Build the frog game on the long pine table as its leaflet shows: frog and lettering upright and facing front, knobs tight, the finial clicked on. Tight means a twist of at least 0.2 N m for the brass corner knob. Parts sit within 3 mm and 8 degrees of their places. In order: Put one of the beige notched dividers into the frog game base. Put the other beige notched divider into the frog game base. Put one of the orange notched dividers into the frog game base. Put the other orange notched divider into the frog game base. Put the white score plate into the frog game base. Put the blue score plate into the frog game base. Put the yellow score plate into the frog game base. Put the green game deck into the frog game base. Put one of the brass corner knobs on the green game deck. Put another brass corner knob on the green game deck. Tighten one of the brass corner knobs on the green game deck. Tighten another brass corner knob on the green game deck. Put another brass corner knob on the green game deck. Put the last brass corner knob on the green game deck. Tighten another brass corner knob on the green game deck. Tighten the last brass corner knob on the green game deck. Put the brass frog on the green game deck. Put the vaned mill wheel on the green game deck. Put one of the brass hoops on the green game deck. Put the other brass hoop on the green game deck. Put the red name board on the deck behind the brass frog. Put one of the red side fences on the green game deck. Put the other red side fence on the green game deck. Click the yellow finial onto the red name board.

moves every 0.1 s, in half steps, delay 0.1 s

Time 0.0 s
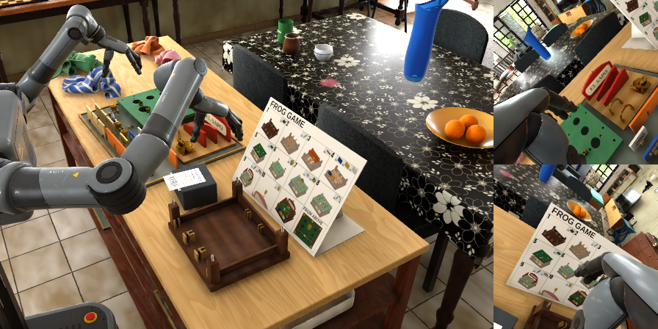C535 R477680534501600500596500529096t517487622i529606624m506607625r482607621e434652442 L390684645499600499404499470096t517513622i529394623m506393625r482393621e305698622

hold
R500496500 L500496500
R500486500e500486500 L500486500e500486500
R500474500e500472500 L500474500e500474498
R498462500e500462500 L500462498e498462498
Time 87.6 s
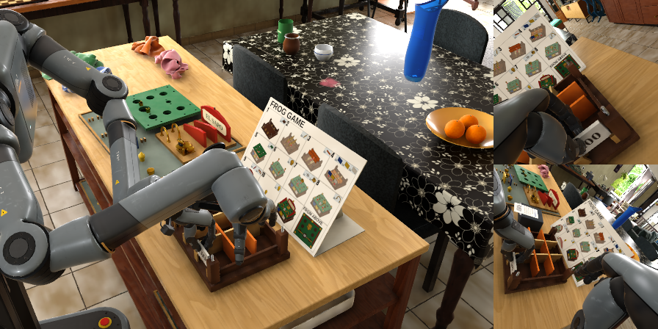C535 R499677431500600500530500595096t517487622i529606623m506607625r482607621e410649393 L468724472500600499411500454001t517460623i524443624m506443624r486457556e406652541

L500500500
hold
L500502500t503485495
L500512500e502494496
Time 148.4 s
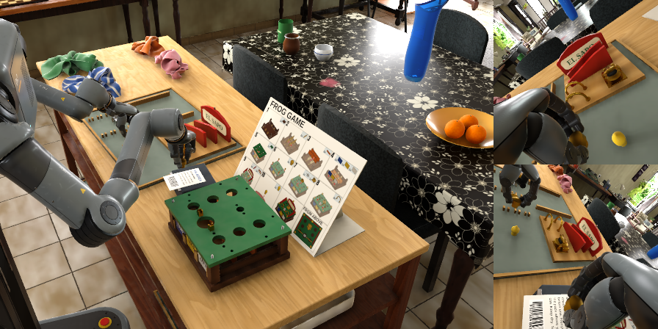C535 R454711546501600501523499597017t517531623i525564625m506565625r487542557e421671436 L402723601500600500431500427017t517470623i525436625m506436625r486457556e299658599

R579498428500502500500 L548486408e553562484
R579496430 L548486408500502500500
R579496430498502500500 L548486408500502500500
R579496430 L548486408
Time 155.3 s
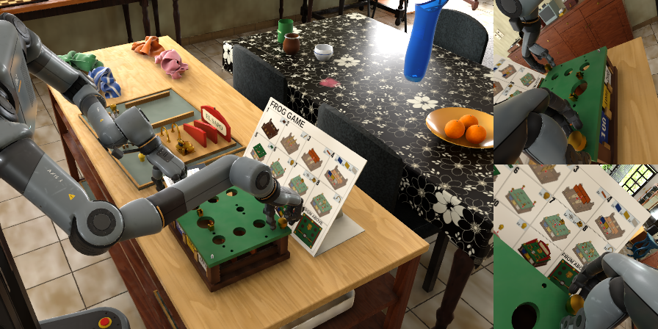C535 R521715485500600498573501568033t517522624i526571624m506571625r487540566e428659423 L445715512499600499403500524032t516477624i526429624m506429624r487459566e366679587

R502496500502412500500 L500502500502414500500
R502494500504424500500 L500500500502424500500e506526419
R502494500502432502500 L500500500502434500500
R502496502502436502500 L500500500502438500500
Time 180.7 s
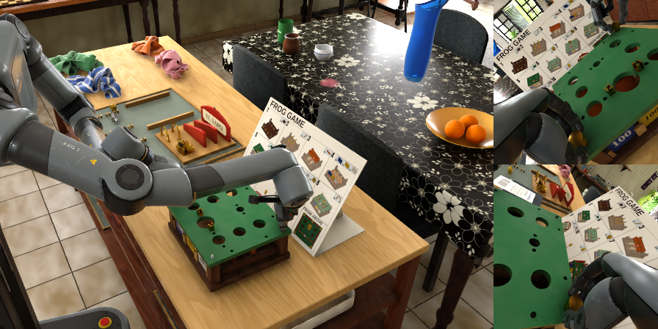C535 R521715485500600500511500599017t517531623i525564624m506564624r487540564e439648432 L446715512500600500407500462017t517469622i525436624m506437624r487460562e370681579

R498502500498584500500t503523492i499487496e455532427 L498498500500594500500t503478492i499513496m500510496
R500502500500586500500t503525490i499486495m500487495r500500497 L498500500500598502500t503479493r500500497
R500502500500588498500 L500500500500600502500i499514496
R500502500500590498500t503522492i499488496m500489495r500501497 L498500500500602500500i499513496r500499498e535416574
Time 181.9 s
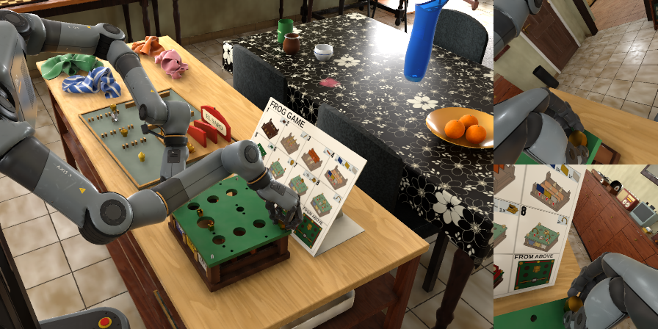C535 R522715486500600501591501458018t516529623i525563624m506563624r486542556e428666442 L446716514500600501518499598017t517469623i525435625m506437624r486458556e399640598

R504502500496600500500t503521493 L498498500500566502500
R502502500498594502500t503521493e532444614
R500502500498558500500t504519494i500494498m500493497 L498498500t503480494
R500502500498520500500t504517495i500495498m500494497 L498498500500500500500t503480493
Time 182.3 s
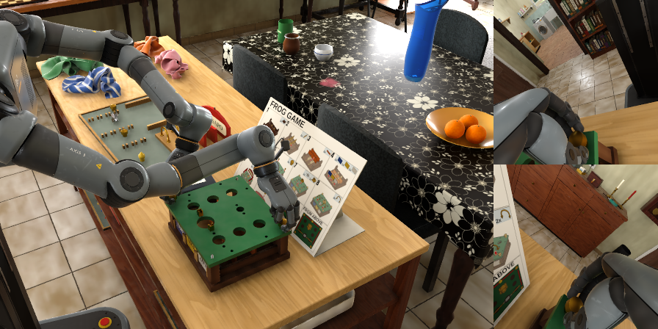C535 R522715486499600501543501410017t515529623i525562624m506563624r486543556e434658462 L446716514499600500555500584017t516470623i525436624m506437624r486458556e403641591

Rt504515496i500496498m500494498
Rt504514496
Rt503512497i500496499m500495498 Lt502485495i499509497m500507497
R500502500498496500500t501504499i500498500m500498499 L498498500500496500500t501495499i500503499m500502499
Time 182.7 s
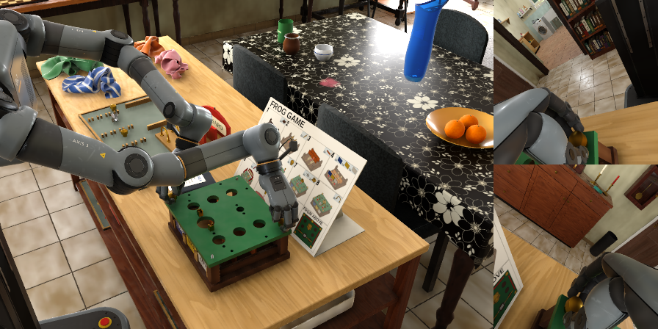C535 R522715486499600501539501408018t516529623i525563624m506564624r486543556e434658463 L446716514499600500555500584017t516470623i525436624m506437624r486458556e403641591

R500502500498494500500t500499500i500500501m500501500 L498498500500492500500t500501500i500499500m500499500
R500502500500490500500t500499500i500501500m500501500 L498498500500490500500t500501500
R500502500500484500500t500498500i500502500m500502500 L498500500500484500500t500501500i500498500m500498500
R500500500500468502500t500498500i500503500m500502500 L500500500500468500500t501501500i500497500m500498500
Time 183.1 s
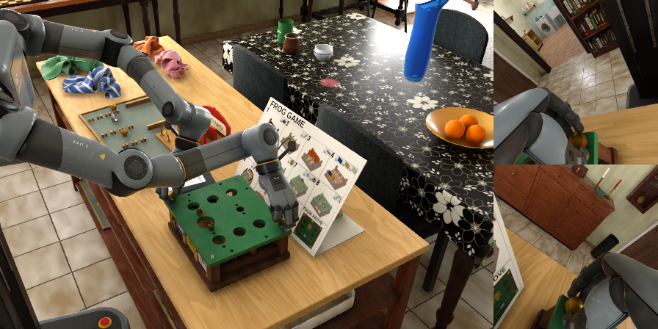C535 R522715486500600500543500410021t515527623i525564625m506565624r486543556e433659462 L446716514499600500551500586021t516472623i525435624m506435624r486458556e402641592

R498500500500450502500t500495500i500505500m500505500r500499502 L500500500500450498500t501504500i500495500m500495500r500501502
R496500500502426500500t501496500i500505500m500505500r500499505e482532407 L498500502500430498500t501505500m500495500r500501505
R496500500502408500500r500499505 L498500500500416500500r500501505
R496500498502402500500i500502500r500499505 L498500498500414500500r500501505
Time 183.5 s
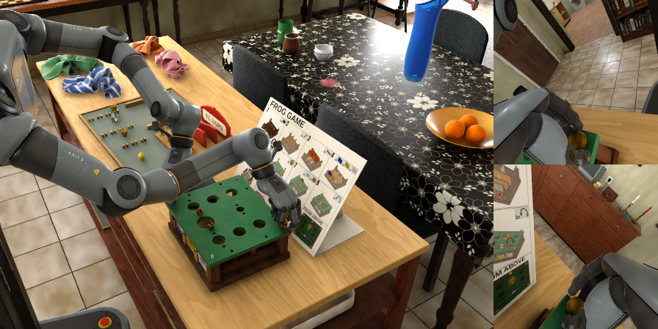C535 R522715486499600499580500440031t516523623i526569624m506570624r487541559e429666443 L446716514499600501508499600030t517476623i526430624m506430624r487459559e395640603

R496500498502404500500i500501500r500499505 L498498496498416498500i500499500r500501505
R498500498502402500500r500499505e490480414 L496498496498416498500r500501505
R500498498502398500500 L498500498500412498500
R500498496504402502500 L500500498500412496500
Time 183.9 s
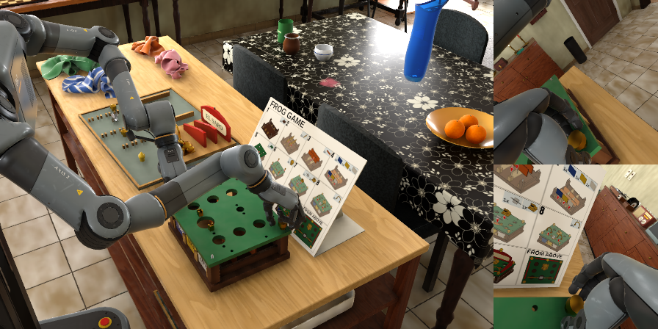C535 R521715486500600498599500511032t516522623i526571625m506571624r487540566e427662424 L445716514498600501446498584032t517478623i526429624m506429624r487460565e383651607

R500498496504408502500 L500498496500418496500
R502496496502412500500 L502498498500422498500
R502496498502414502500 L502500498500424498500
R502498498502416502500e540456525 L502502500500426498500
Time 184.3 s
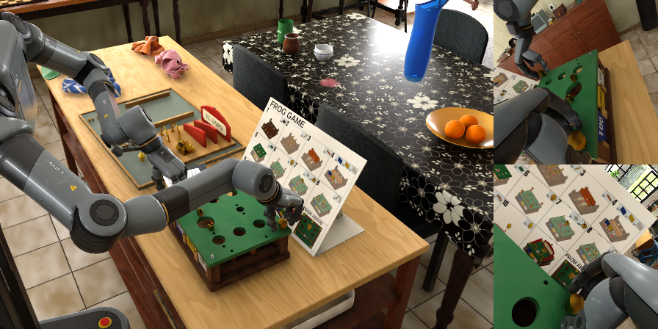C535 R521715485501600498569501572032t516522623i526571625m506571624r487540566e432653420 L445716513499600500407499538032t517478623i526429624m506429624r487460566e374668598

R502496500502420502500 L502500500502428498500
R502494500502428502500 L500498498502436498500
R502494502504436502500 L500500498502444500500
R502496502502440502500 L500500500502448500500e506524447
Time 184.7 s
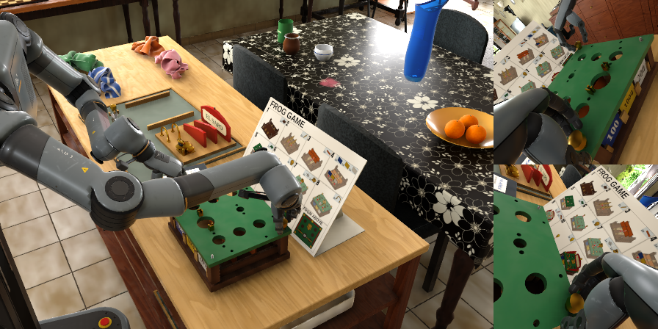C535 R521715484501600498524501597032t516522623i526571625m506571624r487540566e438648428 L445715512500600500400500493032t517478623i526429624m506429624r487460566e372675588

R498498502500462502500 L500498500502466498500
R498498504500486500500
L498500500500498500500
hold
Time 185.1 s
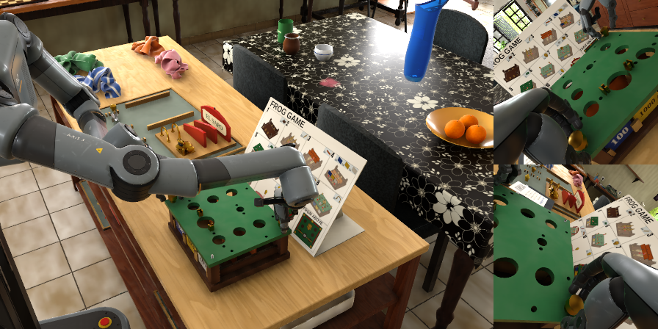C535 R521715485501600500495500600032t516522623i526571625m506571624r487540566e443643441 L446715513500600500405500468032t517478623i526429624m506429624r487460566e373679581

hold
hold
Rt500504500i500495500m500495500 Lt500496500i500504500m500504500
hold
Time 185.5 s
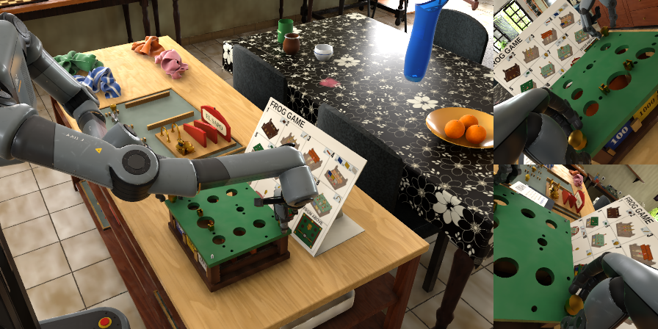C535 R521715484501600500495500600032t516522623i526571625m506571624r487540566e443643441 L445715512500600500405500468032t517478623i526429624m506429624r487460566e373679581

Rt500504500m500495500 Li500504500m500504500
Rt500503500i500496500m500495500 Lt500497500i500504500m500504500
Rt500503500i500499500m500499500 Li500502500m500504500
Ri500501500 L500500500t500497500i500499500m500501500
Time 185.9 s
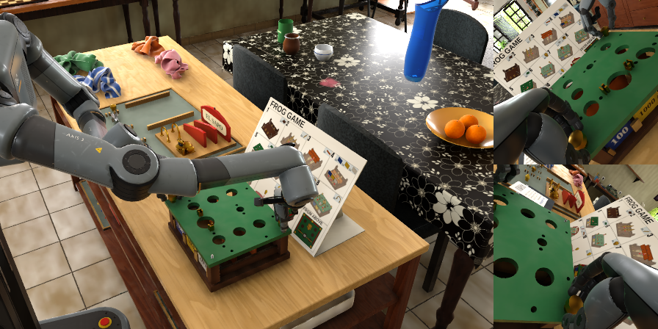C535 R521715485501600500495500600023t517527623i525566625m506566625r487540566e443643441 L445715513500600500405500468023t517473623i525433625m506434625r487460566e373679581

Ri500497499m500497499 Li500499500m500499500
Rt502515496i499490498m500490497r500500498 Lt500499500i500502500m500501500
Rt503528490i499483495m500484494r500500497 Lt501490498i499508499m500507498r500500499
Rt504532486i499482494m500483492 Lt501486496i499510498m500509497r500500497
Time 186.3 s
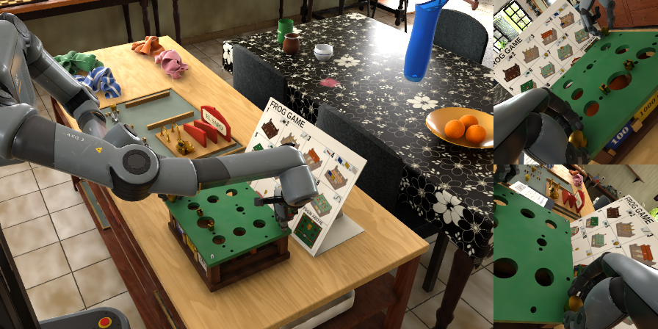C535 R521715485501600500495500600018t517530623i525564625m506564624r487540565e443643441 L446715513500600500405500468020t517471623i525434625m506435625r487460566e373679581

R500498498500512500500t504530488r500500497 L500500500500512500500t501485495i499509497m500509496
R500498498500536500500t504527490i499485495m500485494r500500497 L500500500500536500500t502483495i499510497r500500497
R500500498498556500500t503523492i499486496m500487495 L498500498500552500500t502481494i499510497m500509497r500500497
R500500498498562500500t502519494i499488497m500489496r500500497 L498498498500558500500t502478492i499511496m500510496e504466558
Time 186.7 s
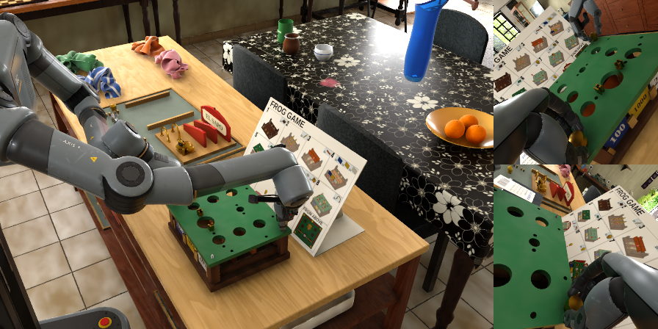C535 R521715485500600499519501598017t517531623i525564625m506564625r487540561e439647430 L446716513500600500400500490017t517469623i525435625m506437624r487460562e372676587

R500502498500568500500t502513496i499491497m500491497 L498500500500566500500t502477491i499513496m500511495r500500497
R500502500500578500500t501509498i499493498m500493498r500501497e458534451 L500500500500576500500m500512495r500500497
R500502500500584498500t501506498i500495498m500495498e454554473 L500498500500580502500t503477491
R500502500500588498500t500504499i500496499m500496499 L500500500500582502500r500499498
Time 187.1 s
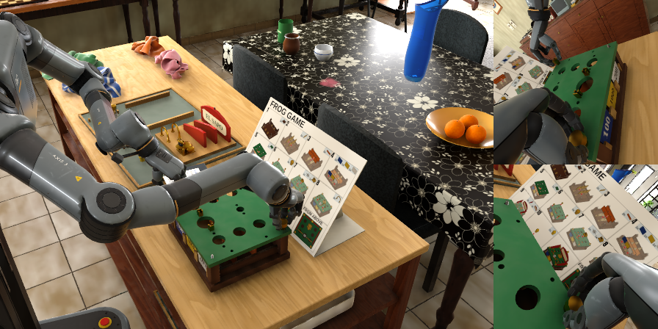C535 R521715485500600499569501573018t517529623i525564625m506564625r487541558e431655420 L445716513500600501410500545017t517469623i525435624m506437624r487460559e375664601

R500502500500592498500r500501499 L498500500500586500500t503479492
R500502500500590498500t501509498i500494499m500495498 L498500500498586502500t502480493i499512497m500511496r500499499
R500502500500588498500t501515496i499492498m500492497 L498500500498582502500t502482494i499511497m500510496r500499499
R502502500500586500500m500493497r500501500 L498500500500580502500t502483494i499510497m500509496r500499499
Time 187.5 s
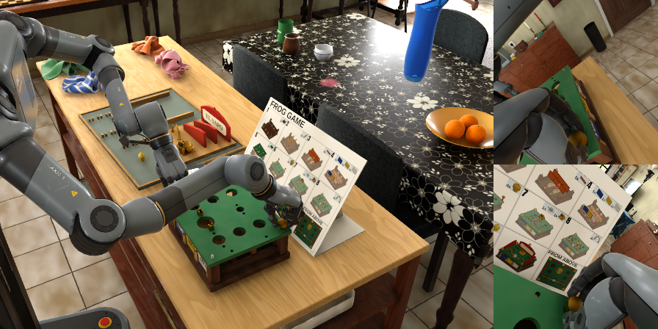C535 R521715486500600500598500522019t516529623i525564625m506563625r487542557e426662423 L445716513500600500449500586017t517469623i525435625m506437624r487459558e383651607

R502502500498586500500t501513496r500501499 L500500500502580502500t502484495i499509497r500499499
R502502500498586500500t502512497i500494498m500494498 L500500500500580502500t502485495m500508497r500499499
R502502500498588500500t502511497m500495498 L500500502500584502500
R502502500498600500500 L498500500500594502500t502483494i499510497m500509497
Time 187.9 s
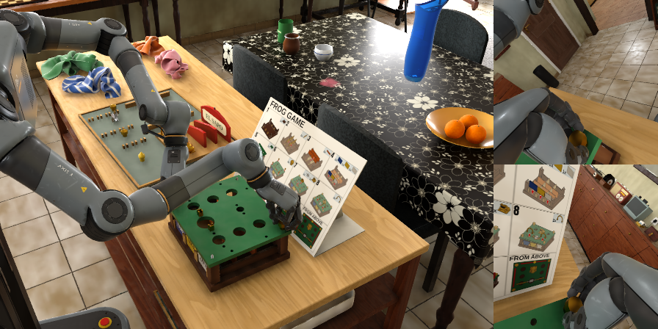C535 R522715486499600501587501450018t516528623i525563624m506563624r486543556e428667442 L446716514500600501516499599017t517469623i525435624m506437624r486457556e399637600

R502502500496598500500t501512497 L498498500500594502500t502480493i499511496m500510496
R500502502496560500500t502515496m500495498 L498498500500560502500
Rt503518495i500494498m500494497 L498498500500520500500t503479493
R498500500m500493497 Li499511497m500511496
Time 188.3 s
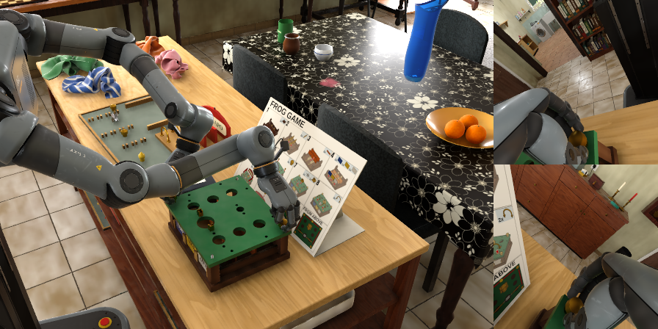C535 R522715486499600500555500416018t515528623i525562624m506563624r486543556e431663457 L446716514499600500558501582017t516469623i525436624m506437624r486457556e404639591

R498500500500500500500t504518495m500492497 Lt504478492m500511495
Rt502513497i500495499m500494498 Lt503484495i499508498m500508497
R500500500500496500500t500503499i500498499m500498499 L498498500500496500500t501495499i500502499m500502499
R500500500500494500500t500499500i500501500m500501500 L498498500500492500500t500501500i500499500m500499500
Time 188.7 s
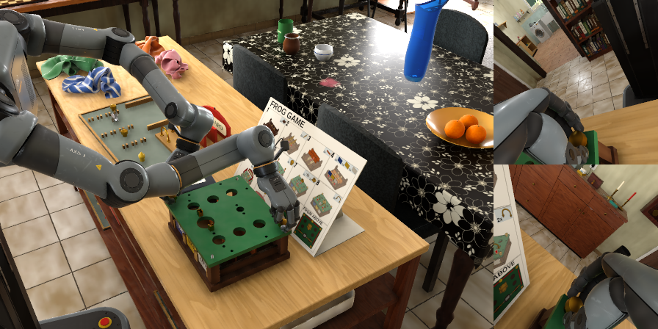C535 R522715486499600500556500417019t516528623i525563624m506563624r486543556e431663457 L446716514499600500557501582018t517470623i525435624m506437624r486457556e404639591

R500502500500490500500t500498500i500501500 L498498500502490500500t500501500i500498500m500498500
R498502502500482500500t500498500i500502500m500502500 L498500500502482500500t500501500i500498500m500498500
R498500502500468500500t500498500i500503500m500503500 L498500500500466498500t500501500i500497500m500498500
R498498500500450500500t500496500i501506500m500506500r500499502e488516439 L498500500500448498500t500504500i500496500m500495500r500501502e475490540
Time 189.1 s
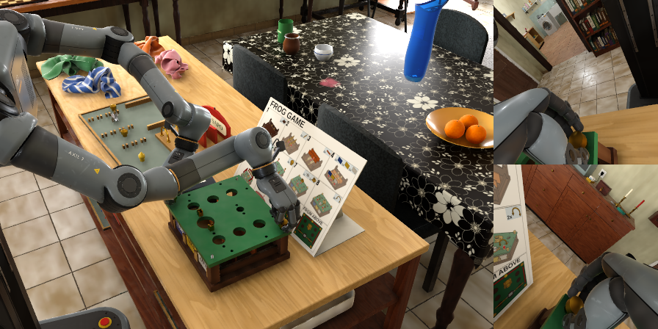C535 R522715486499600500568500426024t515526623i525565624m506566625r486543556e430665453 L446716514499600501543500590023t516473623i525433624m506434624r486457556e402639594

R498500500502430500500t501497500m500506500r500499505 L498500502500430500500t501505500m500495500r500501505
R496500498502416500500m500504500r500499505 L500500500500418500500r500500506
R496500498502414500500i500502500m500501500r500499505 L498500498500418498500i500499500r500501505
R498500498502416500500r500499505e489490425 L498498498498420498500r500501505
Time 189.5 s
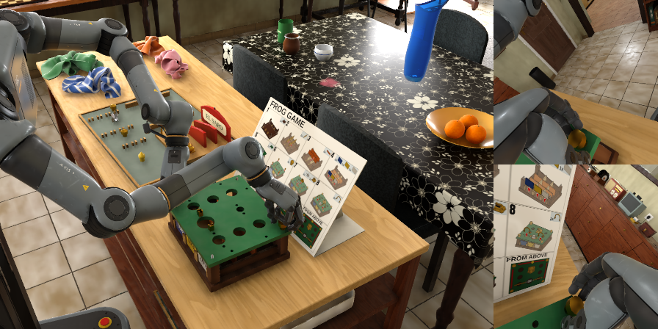C535 R521715486500600499597500476032t516523623i526570624m506571625r487542562e426667435 L446716514499600502487498599031t517477623i526430624m506429624r487458562e395636604

R500500498502418500500r500499505 L496498496496420498500
R500498498502416500500 L496500496498418498500r500501503
R498498498502414502500 L500500498500416498500
R498498496502412502500 L502500498500414498500
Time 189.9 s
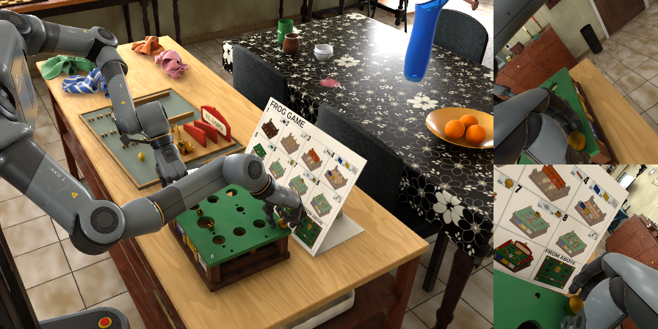C535 R521715485500600498595501531032t516523623i526571624m506571624r487540566e425664425 L445716513498600500438499579032t517477623i526429624m506429625r487460566e387645607

R500496496504410502500 L502500498500412498500
R502496496502412502500 L502500498502412498500
R504496498502414500500 L502500500502414498500
R502496500502418502500 L502500500502418498500
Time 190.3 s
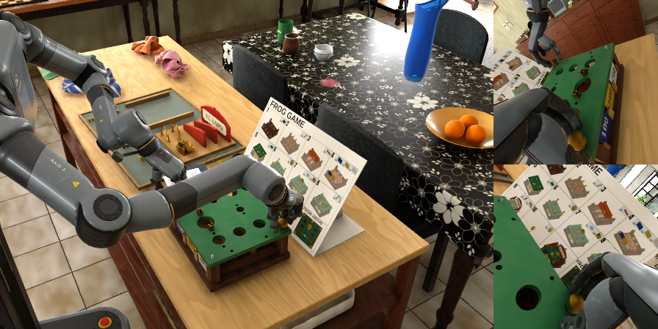C535 R521715484501600498548501588032t516523623i526571624m506571624r487541567e433652423 L445716513499600499401499517032t517477623i526429624m506429625r487460566e376668596

R502496502502422502500 L502500500502424498500
R502496502502428502500 L500500500502432498500e505538433
R498496502502452502500 L500500500502454498500
L500500500502482500500
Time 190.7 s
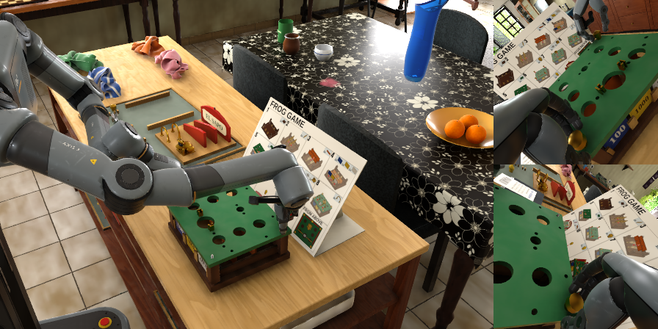C535 R521715484501600499500501600032t516523623i526571624m506571624r487541567e441646439 L446716513500600499405500469032t517477623i526429624m506429625r487460566e375676583

hold
hold
hold
hold
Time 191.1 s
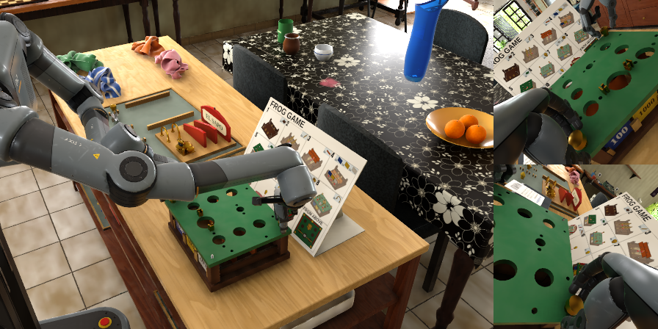C535 R521715484500600499499501600032t516523623i526571624m506571624r487541566e442645439 L445715512500600500405500468032t517477623i526429624m506429625r487460566e376677583

Rt500504500i500497500m500496500 Lt500497500i500504500m500504500
Ri500496500m500495500 Lm500505500
Rt500504500m500495500 Lt500496500i500504500m500505500
Rt500504500i500496500m500495500 Li500504500m500505500
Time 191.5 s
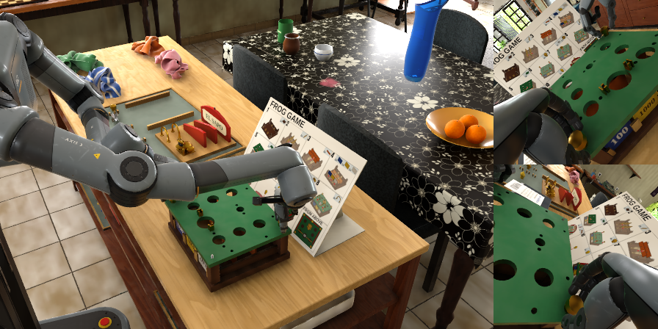C535 R521715484500600499499501600025t516526623i525568624m506567625r487541566e442645439 L445716513500600500405500468025t517475623i525433624m506433625r487460566e376677583

Ri500496500m500500499 Lt500497500i500504500
Rt500503500i500496500m500501499 Lt500497501i500499500m500500499
Rt501504499i500498500m500496499 Lm500499500
Rt502515495i500493498m500490497r500500497 Lt500499499i500503499m500503499
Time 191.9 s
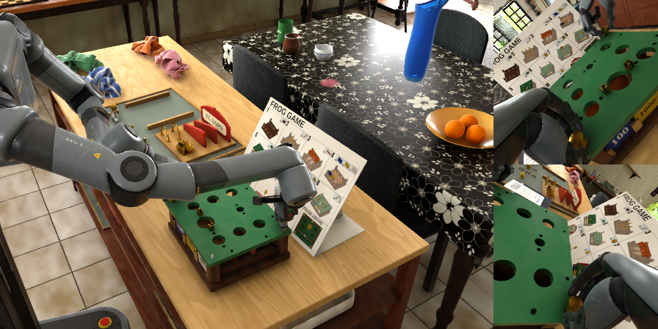C535 R521715485500600499499501600021t517529623i525565625m506567624r487541566e442645439 L446716513500600500405500468022t517472624i525433625m506434624r487460566e376677583

Rt502519494i499491497m500488497 Lt501485495i499510498m500510497r500500498
Rt502521492i499489496m500488495r500500497 Lt502478492i499514496m500514495r500500497
R500500500500510500500t502520493r500500497 L498500500500510500500t503475490i499515495m500514494
R500500500500538500500t502521493i499489497m500487496r500500497 L498498500500536500500r500500497
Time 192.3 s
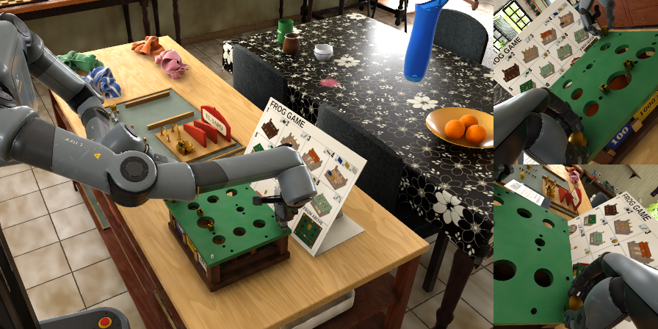C535 R521715485500600499502501600017t517531623i525564624m506565624r487541563e441646438 L446716513500600500404500471017t517469623i525436624m506437624r487460564e376676584

R500500500500562500500t502523492i499488496m500487495r500500497 L498498500500558500500t503474490i499515495m500513494r500500497
R500500500498574498500t503527489i499486495m500485494r500500497 L498498500500570500500t503473489i499516495m500515494e501454566
R500502500498582498500e450548447 L498500500500580500500t503475490i499515495m500514494r500500497
R500502500500590500500t503525491i499487496m500486494r500501497e446564476 L498500500500586500500t502478492i499513496m500512495
